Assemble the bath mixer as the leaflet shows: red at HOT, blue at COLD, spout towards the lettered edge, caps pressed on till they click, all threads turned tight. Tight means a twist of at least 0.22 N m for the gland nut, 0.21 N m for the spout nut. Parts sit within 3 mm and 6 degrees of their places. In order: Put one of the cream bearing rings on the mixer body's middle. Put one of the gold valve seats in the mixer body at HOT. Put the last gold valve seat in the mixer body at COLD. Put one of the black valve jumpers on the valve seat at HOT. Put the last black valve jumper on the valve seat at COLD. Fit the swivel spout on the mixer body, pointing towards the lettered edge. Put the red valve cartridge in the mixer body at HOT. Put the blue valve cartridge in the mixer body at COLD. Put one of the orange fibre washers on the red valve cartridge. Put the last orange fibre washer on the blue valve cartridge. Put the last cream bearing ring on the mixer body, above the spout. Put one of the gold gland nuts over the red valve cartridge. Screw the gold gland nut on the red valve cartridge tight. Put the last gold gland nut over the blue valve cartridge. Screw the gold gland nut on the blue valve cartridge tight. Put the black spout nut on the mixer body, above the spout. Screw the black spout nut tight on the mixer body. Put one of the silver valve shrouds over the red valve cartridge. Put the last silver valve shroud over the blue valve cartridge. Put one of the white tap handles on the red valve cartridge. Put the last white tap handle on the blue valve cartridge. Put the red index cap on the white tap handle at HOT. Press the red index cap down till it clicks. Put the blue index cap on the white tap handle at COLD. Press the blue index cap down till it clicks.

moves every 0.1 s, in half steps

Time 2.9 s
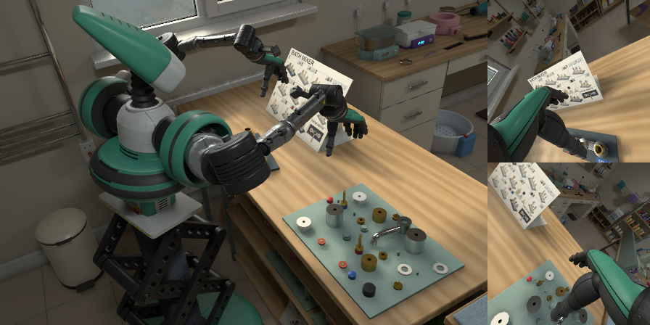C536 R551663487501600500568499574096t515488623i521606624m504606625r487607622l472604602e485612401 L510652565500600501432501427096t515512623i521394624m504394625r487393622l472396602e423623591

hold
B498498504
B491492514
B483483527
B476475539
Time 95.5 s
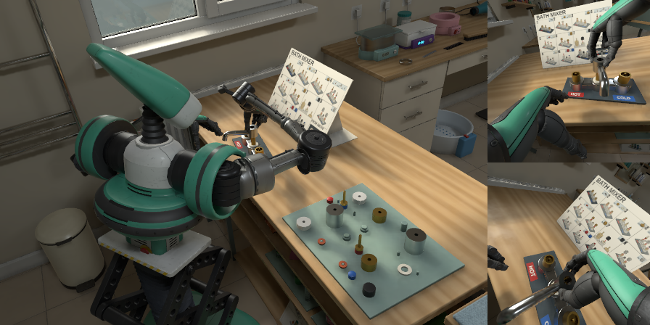C536 R489701584485599505555504583030t515523624i524568625m506569625r490543556l478542551e532671492 L445714588536589472429506429096t515512623i521394624m504394625r487393622l472396602e336705556

hold
hold
hold
R498500500
R498504498
R500508498
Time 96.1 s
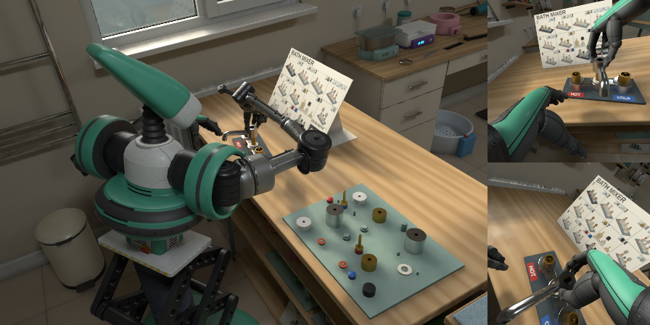C536 R489702584485599505555504583030t515523624i524568625m506569625r490543556l478542551e532672492 L445714588536589472429506429096t515512623i521394624m504394625r487393622l472396602e336705556

R500506498t502528491m500488496
hold
hold
hold
R500506500
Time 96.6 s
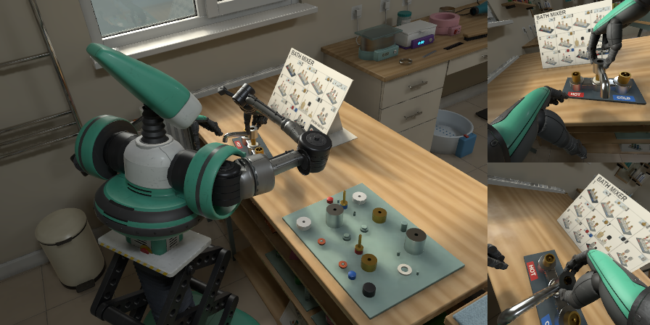C536 R489703583485599505555504583030t515523624i524568625m506569625r490543556l478542551e532672492 L445714588536589472429506429096t515512623i521394624m504394625r487393622l472396602e336705556

R500514500
R500522500
R500524498
R500526498
R498526498
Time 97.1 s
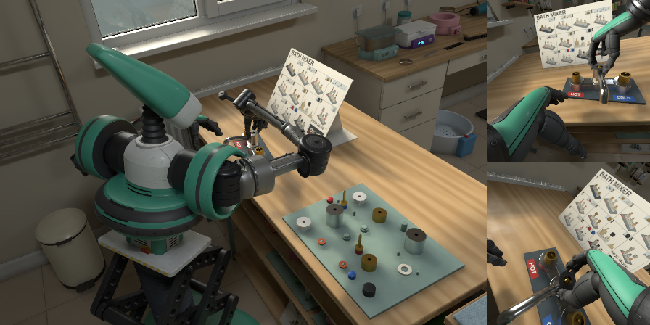C536 R489708584485599505555504583030t515523624i524568625m506569625r490543556l478542551e532675491 L445714588536589472429506429096t515512623i521394624m504394625r487393622l472396602e336705556

R498520500
R500512500
hold
hold
R498500498500500502500
hold
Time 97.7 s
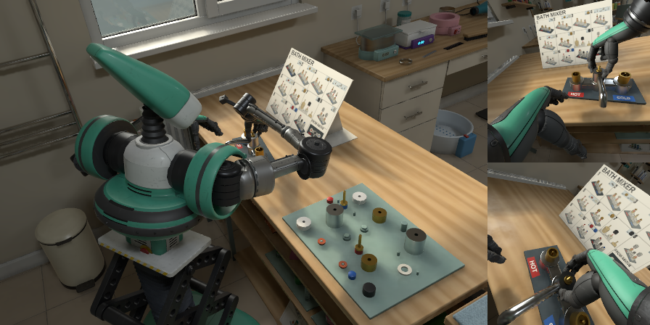C536 R489712584484599505555504583030t515523624i524568625m506569625r490543556l478542551e532676491 L445714588536589472429506429096t515512623i521394624m504394625r487393622l472396602e336705556

hold
R500500500500502500500t501514497i499493498m500494499
Rt500499500i500499500m500499500
Ri500501500m500501500e500492500
R500498500500498500500t500499500i500502500m500502500
R500480498t500499500i500502500m500502500
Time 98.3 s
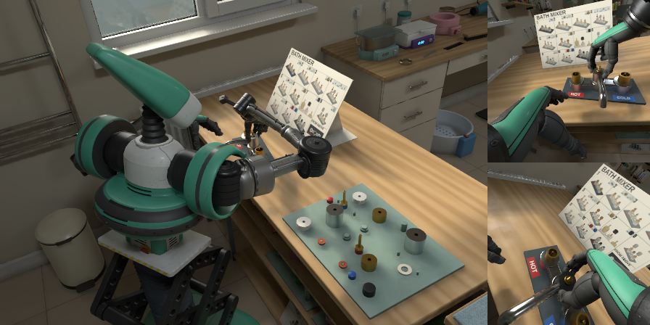C536 R489711584485599506556504583034t515521624i524569625m506571625r490543556l478542551e532675490 L445714589536589472429506429096t515512623i521394624m504394625r487393622l472396602e336705556

R500458498t500498500i500503500m500502500
R505432495t500493500i500509500m500508500r500498504l500498503
R510424483t501501500i499500500m501500500r500497510l501497509
R531438454500498498500t501508499i499495499m501496499l501497508
R550460426498498498500t500504500i500497500m500498500r500499506e540482429
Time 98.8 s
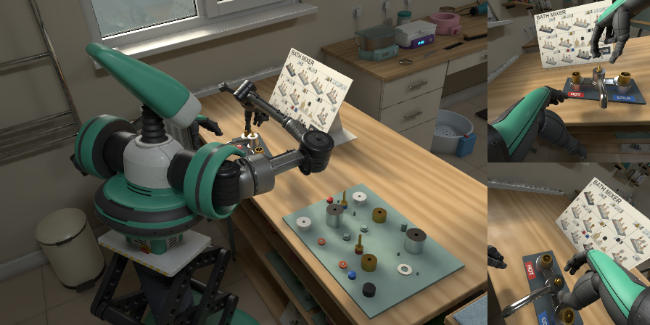C536 R491697580485599506555503584037t515520624i523572625m506573625r490540564l479539558e534670488 L445714589536589472429506429096t515512623i521394624m504394625r487393622l472396602e336705556

R563482408498498498500t500503500i500499500m500499500e543488405
R566490404498498498500t501510498i500496499m500496499r500500499l500501499
R564498402498496498500t500501500i500499500m500498500r500500501l500500501
R564500402498496498500t500504500i500497500m500498500r500501500l501500500
R564502402499496496500t499495501i500502501m500501501r500500501l500500501
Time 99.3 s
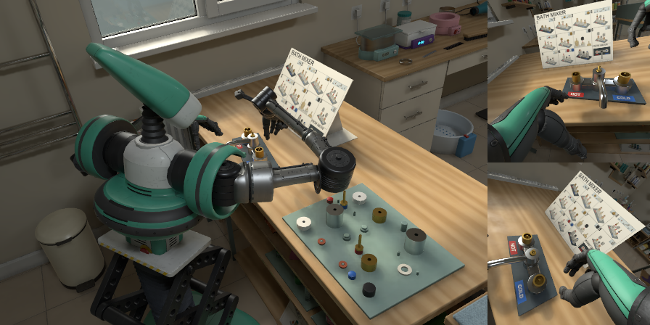C536 R507695556487599505553502585028t515526624i523569625m506570625r490540566l479539559e543669461 L445714588536589472429506429096t515512623i521394624m504394625r487393622l472396602e336705556

R566500404497498495500
R566500404497498495500
R564500404496496497500
R564500404499496496500t500499500
R564498404499496496500
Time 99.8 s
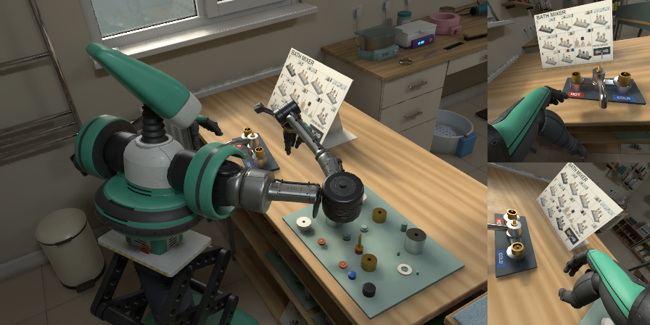C536 R523695532490599504551502586032t515523624i523570626m506571625r490540566l478539560e540664428 L445714588536589472429506429096t515512623i521394624m504394625r487393622l472396602e336705556

R564498404499496496500
R563498406496496497500e434472392
R563500406497496495500e427476401
R563500406e423484413
R560500401499498496500e418486422
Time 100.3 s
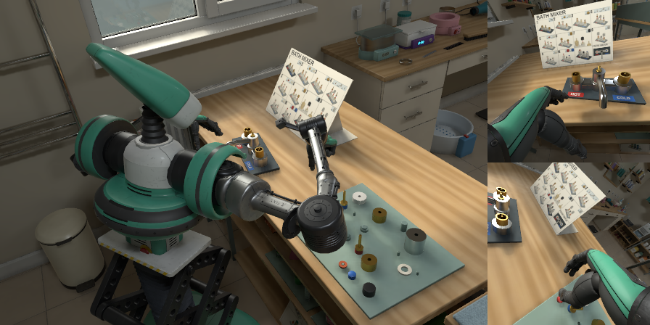C536 R539695508494600502548501588032t515523624i523570626m506571625r490540566l478539560e522657401 L445714588536589472429506429096t515512623i521394624m504394625r487393622l472396602e336705556

R556500399499496496500
R551502396499496496500
R545504395499496496500
R537506392
R531506389496496497500e424518463
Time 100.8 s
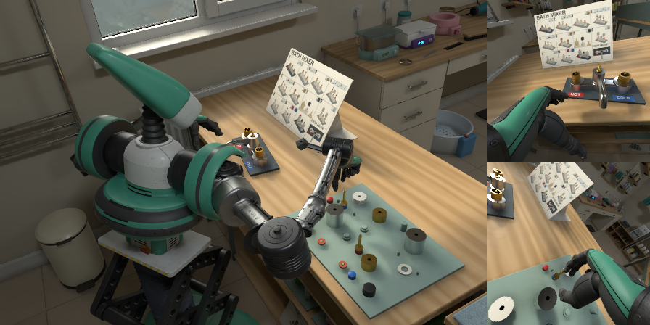C536 R551696482497600502545499589032t515523624i523570626m506571625r490540566l478539560e501656386 L445714588536589472429506429096t515512623i521394624m504394625r487393622l472396602e336705556

R527506389496496497500
R525508388
R523514392498498498500
R520520400498498498500
R516530424498498498500
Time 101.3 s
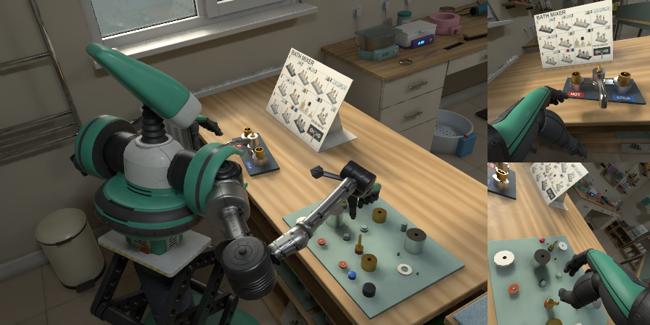C536 R557699455499600501543499590032t515523624i523570626m506571625r490540566l478539560e484661381 L445714588536589472429506429096t515512623i521394624m504394625r487393622l472396602e336705556

R511538447
R506540473
R501534490498500500500
R500520498
R500508500
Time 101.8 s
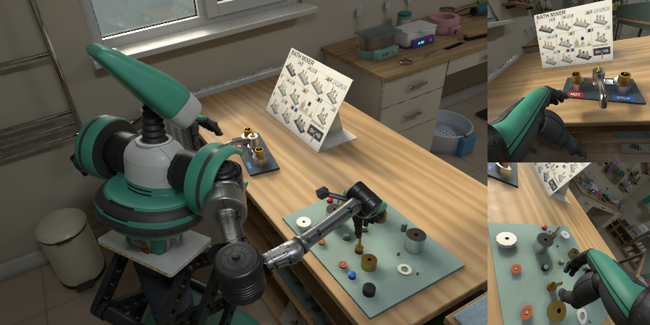C536 R559708448500600500543500590032t515523624i523570626m506571625r490540566l478539560e480663380 L445714588536589472429506429096t515512623i521394624m504394625r487393622l472396602e336705556

hold
hold
hold
R498506500
R498516500e498510500
R498530500e498514500
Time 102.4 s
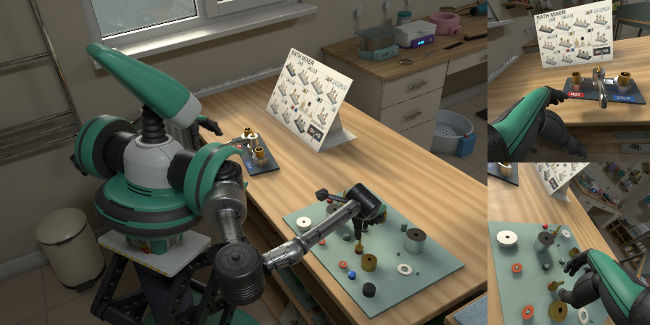C536 R558710447500600500543500590032t515523624i523570626m506571625r490540566l478539560e480664380 L445714588536589472429506429096t515512623i521394624m504394625r487393622l472396602e336705556

R500538500e498510500
R500544500
R500546500
R500546500
R500544500t500502500i500496500m500497500
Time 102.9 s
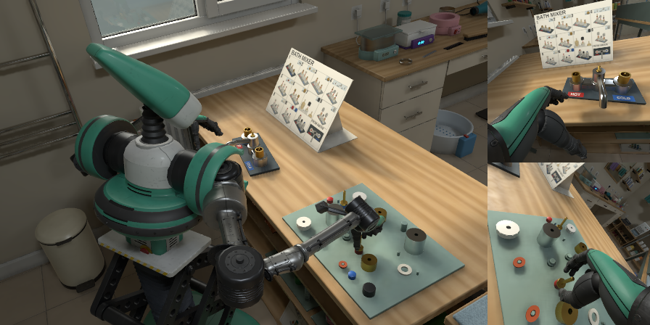C536 R559720448500600500543500590032t515523624i523570626m506571625r490540566l478539560e480666380 L445714588536589472429506429096t515512623i521394624m504394625r487393622l472396602e336705556

R498532500t500505500i500494500m500495500
R500520500i500494500m500495500
Rt500504500i500494500m500495500
R500502500500502498500t500504500i500494500m500495500
Ri500494500m500495500
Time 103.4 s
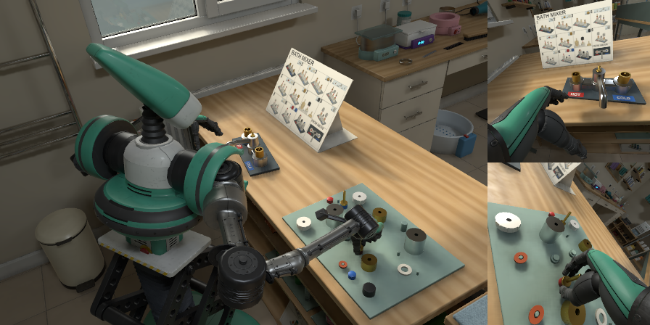C536 R559725448500600500543500590019t515528624i523562626m506564625r490540566l478539560e481667380 L445714588536589472429506429096t515512623i521394624m504394625r487393622l472396602e336705556

R498500500500500500500t500499500i500493500m500495500
Rt500503499i500497499m500499499
R500500500500498500500t501509498i499497498m500498498r500500498l501500498
Rt502514497i499497498m500497498r500500497
Rt501509498i499498499m500498499l501501497
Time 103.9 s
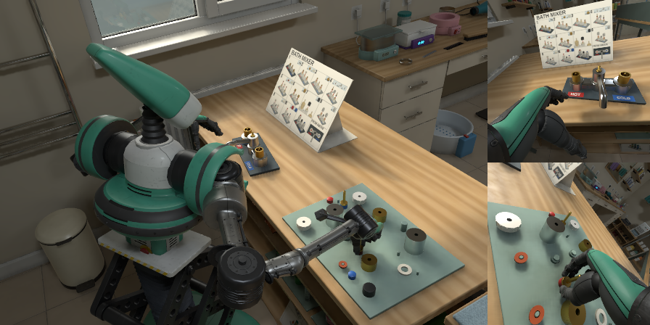C536 R558725448500600500543500591016t515529624i524560626m506562625r490540564l479539558e480667380 L445714588536589472429506429096t515512623i521394624m504394625r487393622l472396602e336705556

Ri499496499m500497499r500500497
R500492500t500507498r500500497l501500498
R500478500r500500497l500500498
R500462500500498500500
R497448504500496500500r500500497l500500498
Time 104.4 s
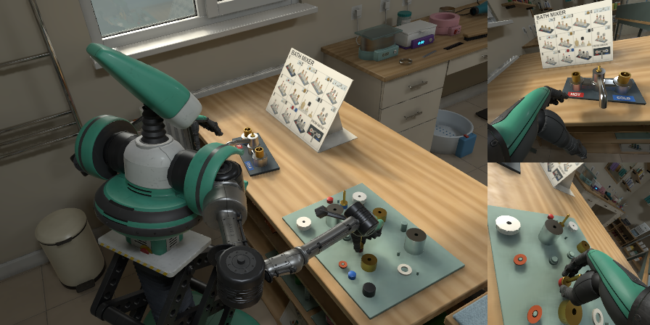C536 R559722448500600500542500591016t515530624i523560626m507562625r490540560l479540555e480666380 L445714588536589472429506429096t515512623i521394624m504394625r487393622l472396602e336705556

R492436515500494500500
R486422530500492500500r500501498l500501498e512490502
R474426555500490502500t501508498m500496498r500501498l500501498e522490503
R461442579500486502500t501509498i499495498m499495498e532488504
R451466596500484502500t501510497i499494498r500501499l500501498e541486508
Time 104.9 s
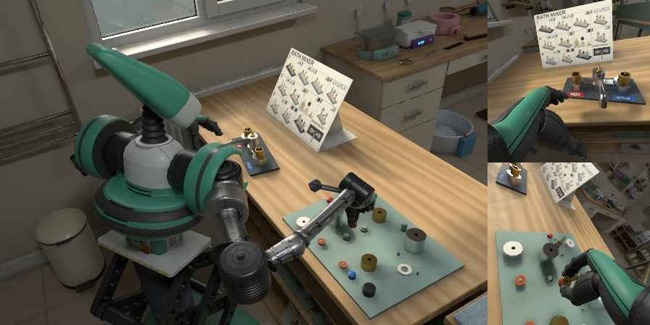C536 R554705458500600500535500594016t515530624i523560626m506562625r490541557l478541552e484663381 L445714588536589472429506429096t515512623i521394624m504394625r487393622l472396602e336705556

R449482604500484500500r499501499e551490511
R447492606500484500500
R447494606502482500500r500501499
R447494606502480500500
R447494606502480500500
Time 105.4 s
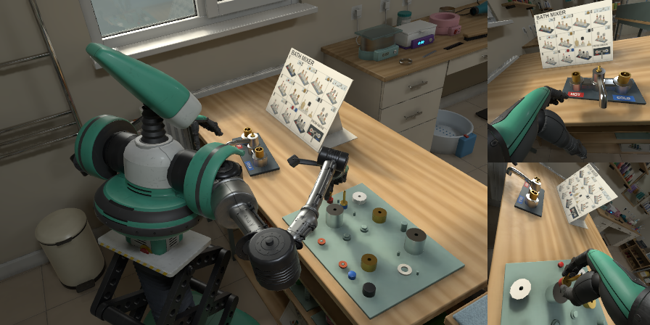C536 R541702484500600500521500598015t515530624i523560626m506562625r490542556l478542551e500660386 L445714588536589472429506429096t515512623i521394624m504394625r487393622l472396602e336705556

R447494606500480500500
R447494606502480500500
R447494606502480500500
R448494604502478500500
R447494606502478500500
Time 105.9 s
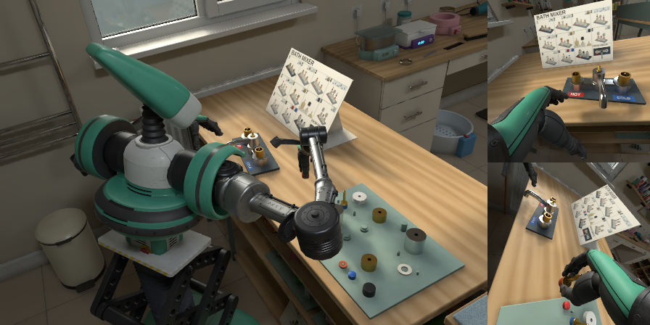C536 R528701511500600500503500600015t515530624i523560626m506562625r490542556l478542551e524659403 L445714588536589472429506429096t515512623i521394624m504394625r487393622l472396602e336705556

R447494606502478500500
R449492606502478500500
R449492604500478500500
R447494606502480500500e545516627
R447494606502480498500
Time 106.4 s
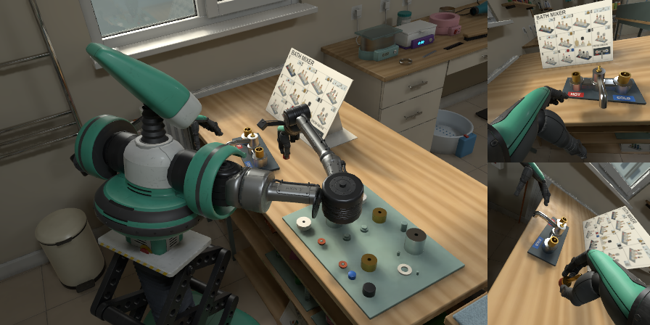C536 R515699537500600499484501599015t515530624i523560626m506562625r490542556l478542551e541664433 L445714588536589472429506429096t515512623i521394624m504394625r487393622l472396602e336705556

R447492606502480498500
R448494604502480500500
R449494606502480500500
R449494606502480500500e488500617
R449492606502482498500t499510497r499501500
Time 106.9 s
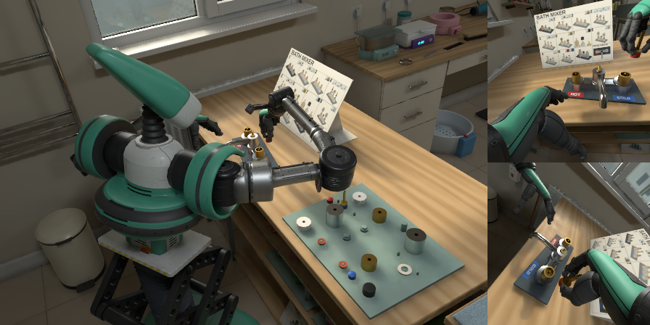C536 R502698564500600499467501594015t515530624i523560626m506562625r490542556l478542551e543666466 L445714588536589472429506429096t515512623i521394624m504394625r487393622l472396602e336705556

R449492606502484498500
R449494606502484498500
R451494606502486500500
R454498601502488500500
R457504595502490500500e442494583
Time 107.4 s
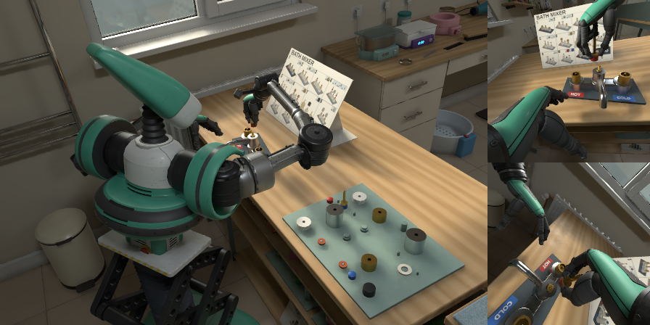C536 R489697590500600499455501589015t514530624i523559625m506562625r490543556l478542551e531666494 L445714588536589472429506429096t515512623i521394624m504394625r487393622l472396602e336705556

R463516576502490498500
R477528553t502510498m501495498
R490534529504496499500
R498534512
R502524502502500500500
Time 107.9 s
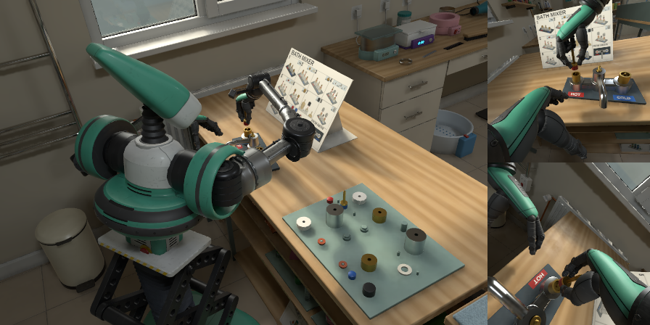C536 R483703603501600500450501586016t515530624i523559625m507562625r490543556l478542551e523668504 L445714588536589472429506429096t515512623i521394624m504394625r487393622l472396602e336705556

hold
R502502498
R500500498
hold
hold
R500502498502500498500
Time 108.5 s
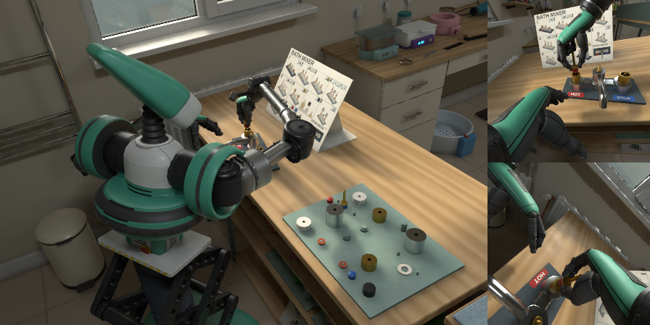C536 R483705603501600500450500587016t515530624i523559625m507562625r490543556l478542551e523669504 L445714588536589472429506429096t515512623i521394624m504394625r487393622l472396602e336705556

R499504496505500497500
R499504496
R501502496
R502506498
R500508500
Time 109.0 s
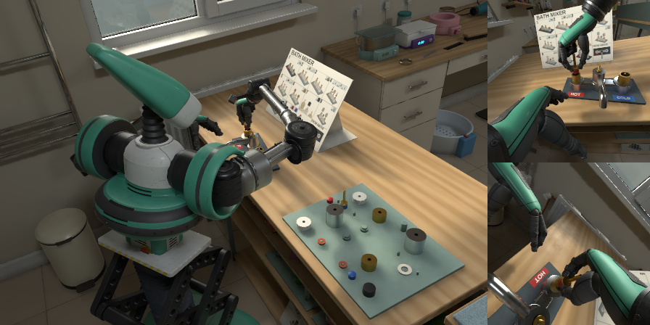C536 R483706602502600502450499587016t515530624i523559625m507562625r490543556l478542551e524669503 L445714588536589472429506429096t515512623i521394624m504394625r487393622l472396602e336705556

hold
hold
hold
R504500501495500509500
R506502503489500519500
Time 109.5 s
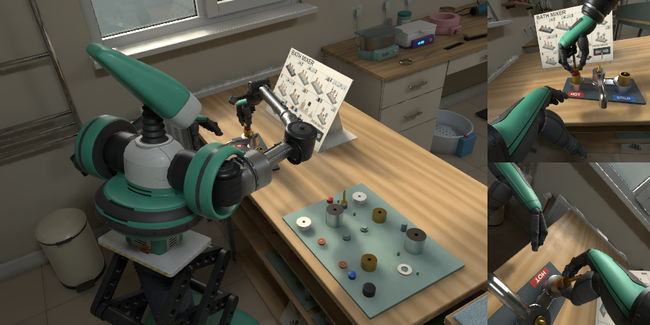C536 R483707602500600501450499587016t515530624i523559625m507562625r490543556l478542551e524670503 L445714588536589472429506429096t515512623i521394624m504394625r487393622l472396602e336705556

R506504503490500517500
hold
R498500500
R498502500
R500502500
